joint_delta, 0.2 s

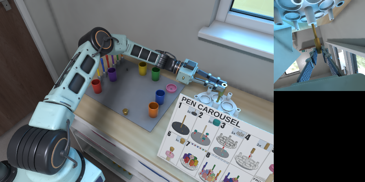R joints -22 76 -39 71 -55 58 -49, 665 -273 195, 12 -98 -14, 99 12 -1, 20. Torso joints 340. Base. Camera -7 -331 822, 53 40 -74, 57 -82 -4

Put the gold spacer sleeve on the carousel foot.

R508533507477505504513496
